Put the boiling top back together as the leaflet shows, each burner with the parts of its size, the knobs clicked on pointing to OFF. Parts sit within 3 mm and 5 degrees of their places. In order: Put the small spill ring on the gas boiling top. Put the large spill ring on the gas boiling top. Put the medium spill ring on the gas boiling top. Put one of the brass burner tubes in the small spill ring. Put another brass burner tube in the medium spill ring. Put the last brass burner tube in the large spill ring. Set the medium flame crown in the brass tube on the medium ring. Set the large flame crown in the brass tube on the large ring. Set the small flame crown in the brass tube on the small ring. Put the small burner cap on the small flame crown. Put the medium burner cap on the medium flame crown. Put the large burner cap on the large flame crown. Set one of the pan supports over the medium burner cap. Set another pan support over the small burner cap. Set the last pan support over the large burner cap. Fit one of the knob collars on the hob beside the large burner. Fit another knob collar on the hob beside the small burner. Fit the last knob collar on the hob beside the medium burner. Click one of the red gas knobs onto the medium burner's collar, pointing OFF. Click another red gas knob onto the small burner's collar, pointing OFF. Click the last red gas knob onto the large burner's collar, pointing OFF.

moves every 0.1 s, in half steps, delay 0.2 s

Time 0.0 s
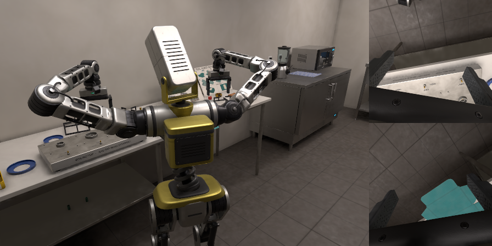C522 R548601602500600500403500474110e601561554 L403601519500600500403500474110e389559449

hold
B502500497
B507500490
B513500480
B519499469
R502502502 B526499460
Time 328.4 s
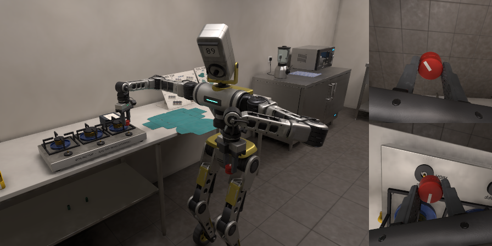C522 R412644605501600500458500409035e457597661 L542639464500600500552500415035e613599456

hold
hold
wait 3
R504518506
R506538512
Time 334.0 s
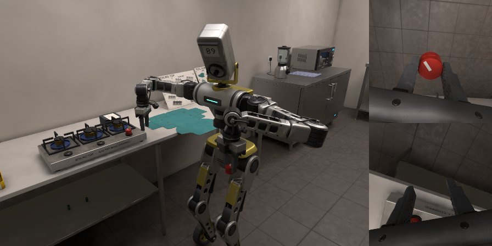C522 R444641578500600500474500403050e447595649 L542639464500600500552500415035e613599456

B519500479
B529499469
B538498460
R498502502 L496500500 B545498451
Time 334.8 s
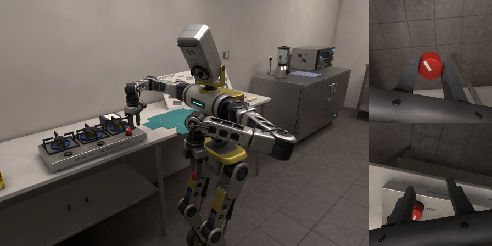C522 R426641585500600500455500411050e443595655 L498639454500600500534500406035e559599429

B566495428
B566496428
B564496430
B561496433
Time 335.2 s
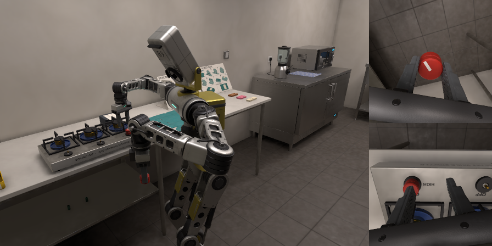C522 R407641597500600500436500423050e439595662 L449639453500600500512500401035e502599416

B556496438
B551497444
B544498452
B536499461
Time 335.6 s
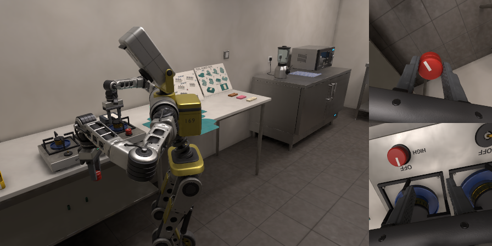C522 R392641611500600500422500437050e437595668 L405639462500600500492500400035e451599415

B526499471
B517500481
B508500491
R500498498 L504500498
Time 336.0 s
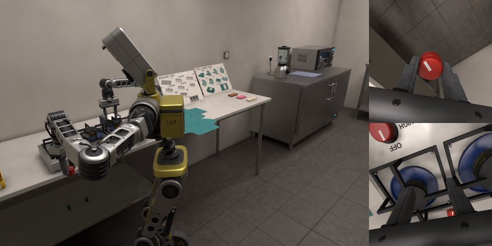C522 R386641621500600500416500446050e437595671 L381639470500600500481500402035e427599417

hold
hold
hold
L490500522500486500500
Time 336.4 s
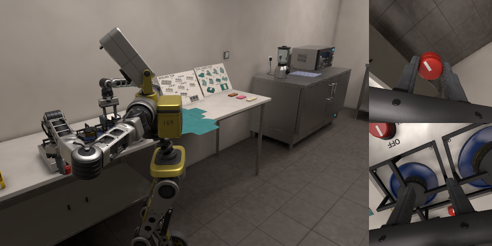C522 R385641621500600500415500447050e436595671 L380639471500600500480500402035e426599417

L478500548500470500500
L466502572500456500500
L459502588500446500500
L457502594500440500500
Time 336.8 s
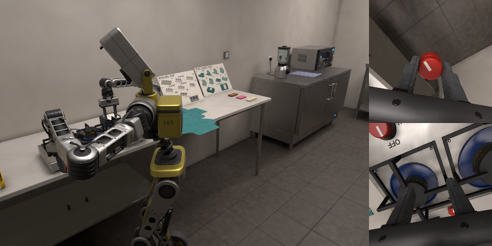C522 R385641621500600500415500447050e436595671 L378639476500600500491500400035e420600420

L457502596500438502500e416500567
L457502596502440502500e424482574
L455502596502440502500e432484578
L455500594502440500500e437492584
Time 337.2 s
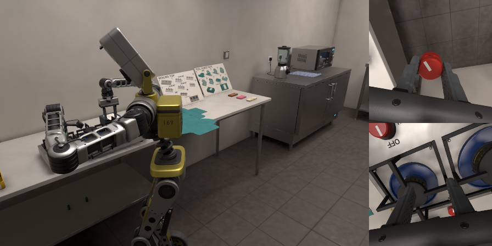C522 R385641621500600500415500447050e436596671 L367640499500600499540499408035e395601438

L457502594502440500500e445494586
L457502594500438502500e453494586
L455502594500438502500
L455502594502440502500
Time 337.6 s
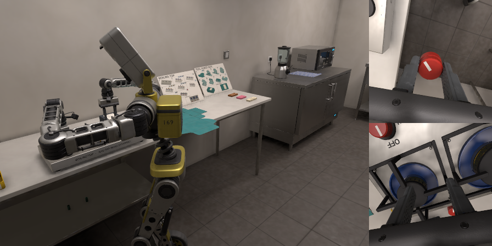C522 R385641621500600500415500447050e436595671 L358640520501600499577499436035e383599457

L455502592502442502500
L462506582500448502500
L468510568500456502500
L478512546502470502500
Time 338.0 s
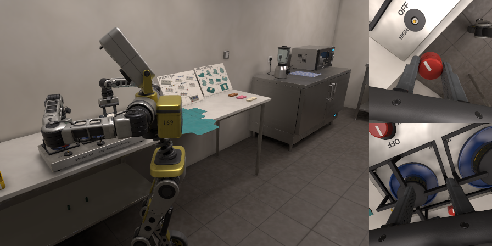C522 R385641621500600500415500447050e436595671 L348641541501600499597499476035e377599478

L486514526502482502500
L494510510
L498504502500498500500
hold
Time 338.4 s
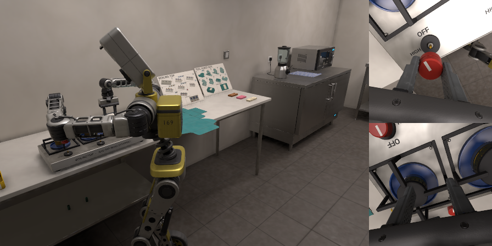C522 R385641621500600500415500447050e436595671 L344644550500600500600500496035e376599486

hold
L500520502
L502540502
L502548502e502520496
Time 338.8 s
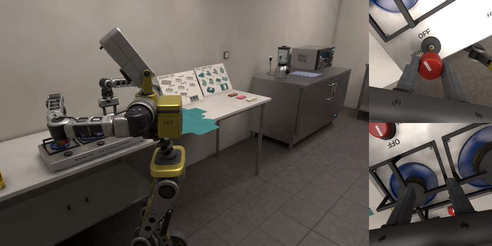C522 R385641621500600500415500447050e436595671 L344645550500600500600500496035e376600486

L500546502e502514496
L500536502e502518500
L500526500e502514498
L500518500500498500500
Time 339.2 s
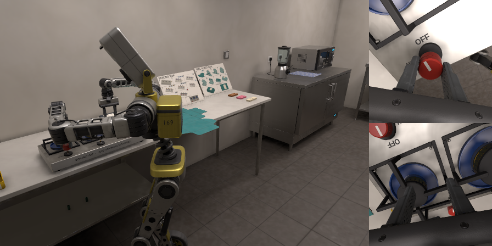C522 R385641621500600500415500447050e436595671 L344655550500600500600500496035e377603486

L500516500
L500510500
hold
hold
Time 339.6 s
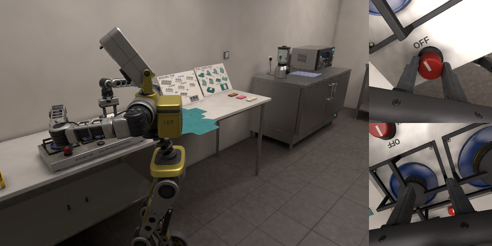C522 R385641621500600500415500447050e436595671 L344659550500600500600500497035e377606486

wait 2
L500504500
L500510500
L500514500
L500520500
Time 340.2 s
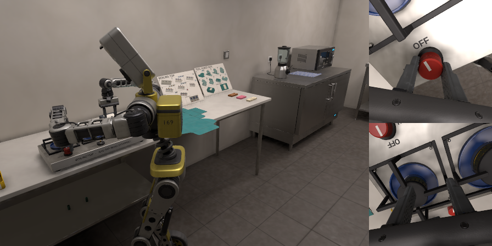C522 R385641621500600500415500447050e436595671 L344659550500600500600500497035e377606486

L500522500
L500524500
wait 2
L500516498
L500508498
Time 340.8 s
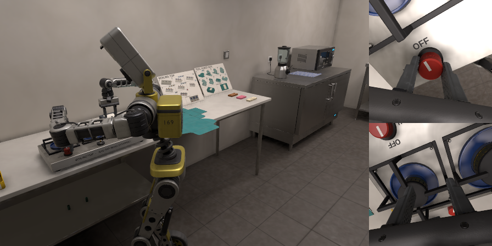C522 R386641621500600500415500447050e436595671 L344659550500600500600500497035e377607486

L500500498
L500494500
hold
hold
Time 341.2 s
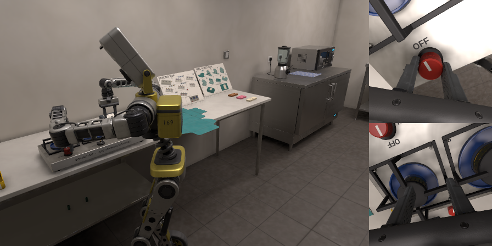C522 R385641621500600500415500447050e436595671 L344659550500600500600500497035e377607486

L500494500500500500515
hold
L500496498
hold
R494502506500510500504 L500492500
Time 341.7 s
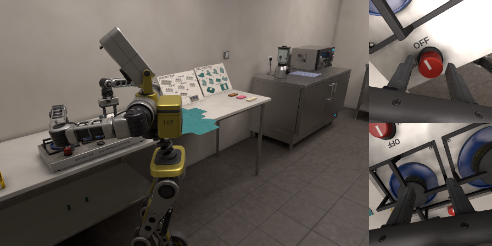C522 R385641621500600500415500447050e436595671 L344658550499600500600501497050e377606486

R484502518500526500500 L502476500
R472502532500546500500 L508464488500504498500
R462504544500562500500 L518462462500510498500
R456506548500572500500 L528466434500514500500
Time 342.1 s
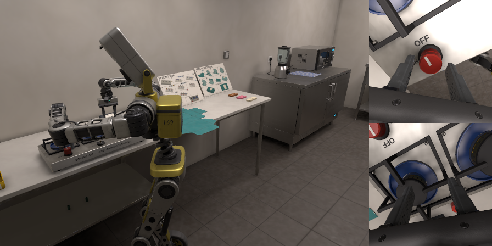C522 R382641625500600500406500465054e436596671 L345654549500600500600500496050e377604485

R454510550500574500500 L537476416500518500500e515492408
R454516550500574500500 L541484408500520500500e523494402
R454524550500574502500 L541490406500520498500e531494402
R454532550502574502500 L543492406500520498500
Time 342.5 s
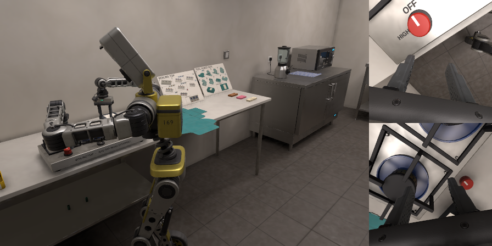C522 R373643635501600499401501513054e435596671 L351648535499600500599501485050e378603471

R454540550502572500500 L543492406498522498500
R454542550500572500500 L543492406498522498500
R454544550500574502500 L543492406500520498500
R458544548502570502500e472506490 L543492404500520498500
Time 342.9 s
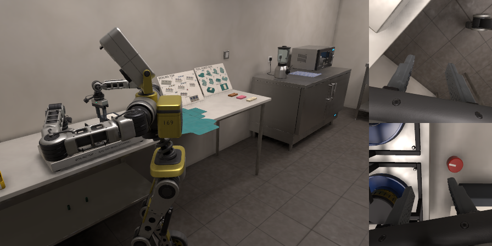C522 R362651646501600500424501565054e431598670 L361646514500600500595500469050e386602450

R462546542502560500500e470506488 L543492404498520498500
R472542530500542502500 L543490406500522500500
R484536516500524502500 L543490406500522500500
R494522506 L541492412498518498500
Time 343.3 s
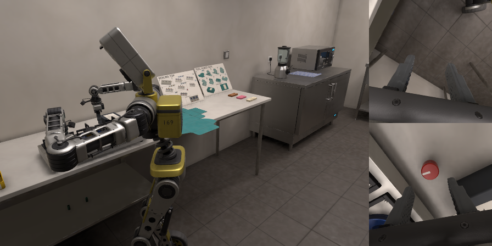C522 R353662656501600500466501594054e424600667 L371643491499600500588501453050e406601428

R498510500502502500500 L534494424498516498500
L524494442500512498500
L518496460500508498500
L510498476498506500500
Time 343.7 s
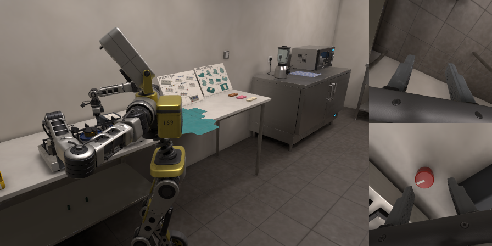C522 R352665657500600500471500596054e423601666 L379642474500600500582500442050e423599418

hold
L500500498500500500500
hold
hold
R502518492
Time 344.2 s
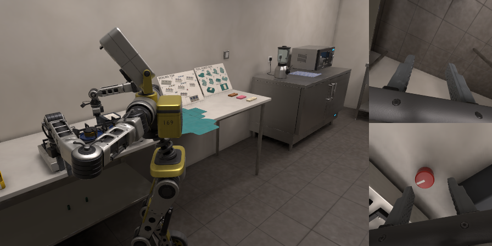C522 R352665657500600500471500596054e423601666 L380641471500600500580500440050e427599417

R504536484
R504542486
R502538492
R500532498
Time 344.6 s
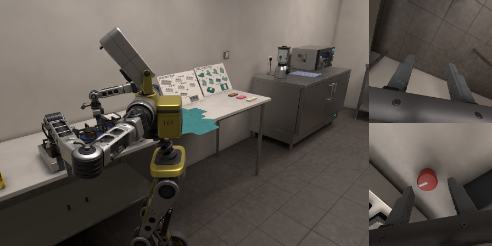C522 R353669655500600500471500596054e423603666 L380641471500600500580500440050e427599417

R500524500
R500512500
hold
hold
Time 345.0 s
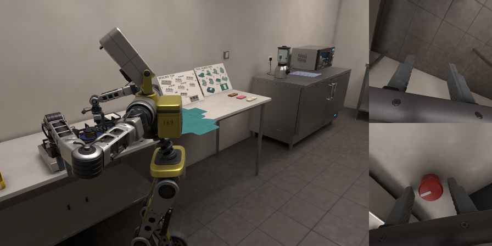C522 R353676654500600500471500596054e422605665 L380641471500600500580500440050e427599417

R500500500500500500460
R500500500500500500460
R500500500500500500463
hold
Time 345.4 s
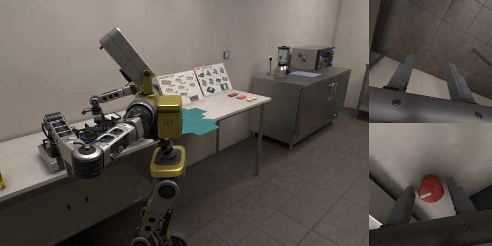C522 R353676654500600500471500596035e422605665 L380641471500600500580500440050e427599417

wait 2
R500476498500498500500
R502450494500492500500
R506426484498478500500
R510414470498462500500
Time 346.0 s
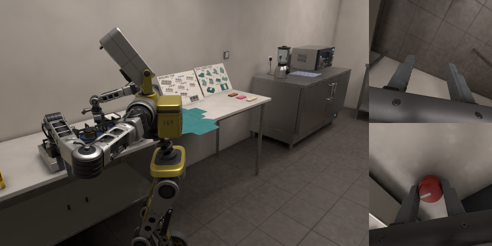C522 R353675654500600500470500595035e422604666 L380641471500600500580500440050e427599417

R514420452500442500500
R520436440502424500500
R522448436500418500500e500482502
R522454434500418498500e494484498
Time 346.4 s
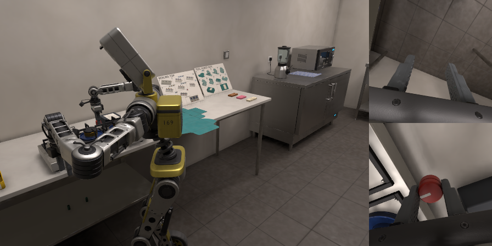C522 R355657647500600500444500583035e425600667 L380641471500600500580500440050e427599417

R522458434500416498500e490486494
R522460434500416498500
R522464438500422498500
R520470442498428500500
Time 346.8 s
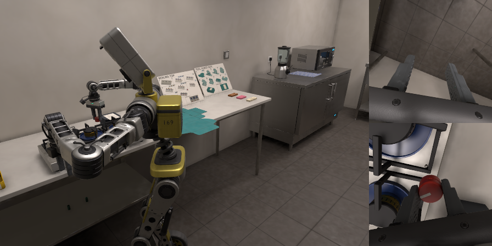C522 R361645631500600500403500524035e423596666 L380641471500600500580500440050e427599417

R518484442498428500500
R520496440500424498500
R522500436500420498500
R522500434500416500500e474492484
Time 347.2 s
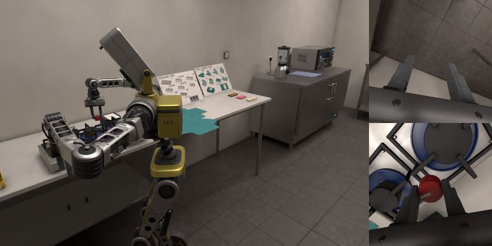C522 R365640619499600500403499474035e420595665 L380641471500600500580500440050e427599417

R522500434500416500500 Le500498500
R522500434500416500500
R522500434498416500500
R522500434500418500500
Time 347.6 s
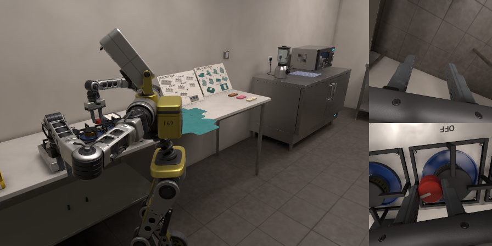C522 R371640603500600500444500417035e412593660 L380641471500600500580500440050e427598417

R522500434500418500500
R522502436500418498500
R520502442500426498500
R516506452500438500500
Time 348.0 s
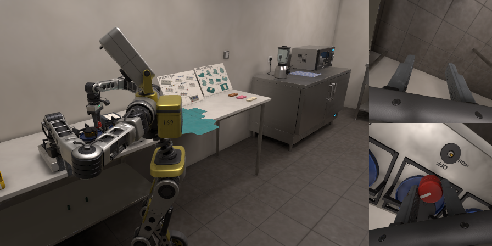C522 R376640589500600500505500400035e403594653 L380641471500600500580500440050e427598417

R510514468500458500500
R506520482498478500500
R502514494498492500500
hold
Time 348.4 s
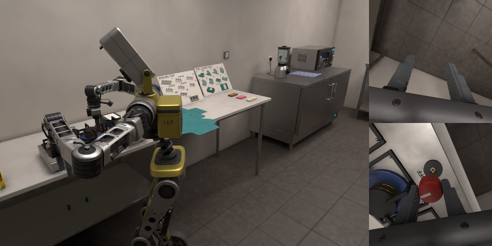C522 R379642580500600501543501410035e399595648 L380641471500600500580500440050e427598417

R500500500500500500500
hold
R500504500
R500520500
R500538500
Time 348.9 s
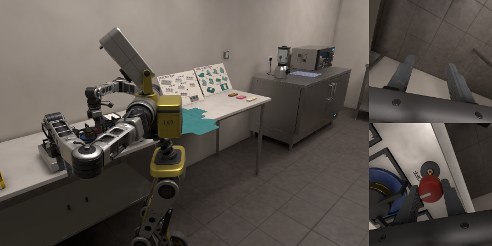C522 R379644579500600500546500411035e399596648 L380641471500600500580500440050e427598417

R500546500
R500546500
R500536500
R500526500
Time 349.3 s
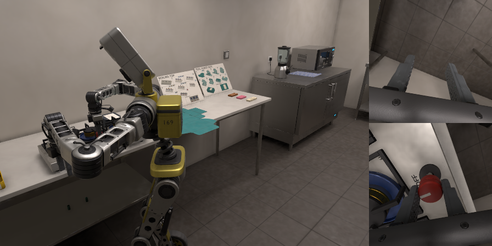C522 R379652579500600500546500411035e399601648 L380641471500600500580500440050e427598417

R498520500
R500516500
R500508500
R500502500
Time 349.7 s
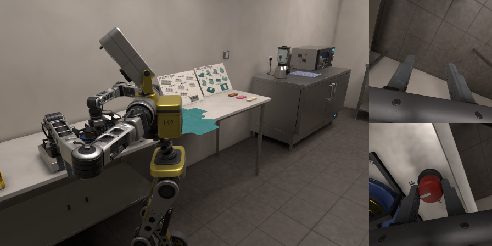C522 R379658579500600500546500411035e399603648 L380641471500600500580500440050e427598417

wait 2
R500506500
R500510500
R500514500
R500520500
R500522500
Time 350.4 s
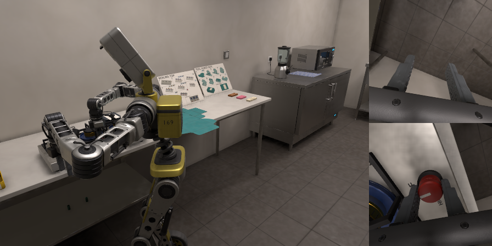C522 R379659579500600500546500411035e399603648 L380641471500600500580500440050e427598417

R500524500
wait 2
R500516500
R500510500
R500502498
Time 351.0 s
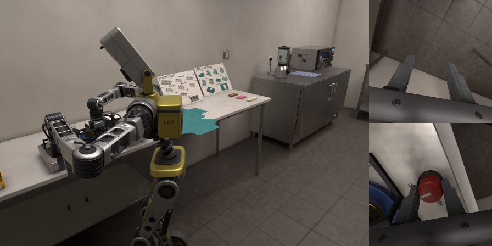C522 R379659579500600500546500411035e399604648 L380641471500600500580500440050e427598417

R500496498
R500494498
hold
R500494498500500500500
hold
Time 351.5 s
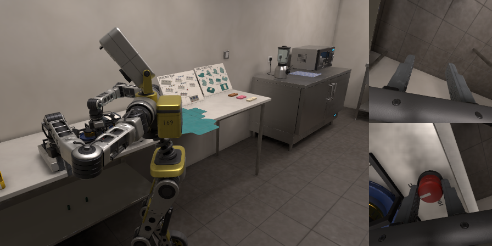C522 R379659579500600500546500411035e399604648 L380641471500600500580500440050e427598417

R500494498500500500515
hold
hold
hold
R500498502
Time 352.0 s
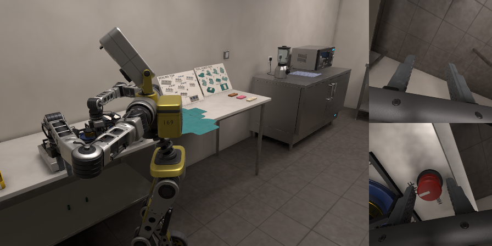C522 R379658579500600500546500411050e399603648 L380641471500600500580500440050e427598417

R500484502
R500466502
R502446506500502500500
R504434516
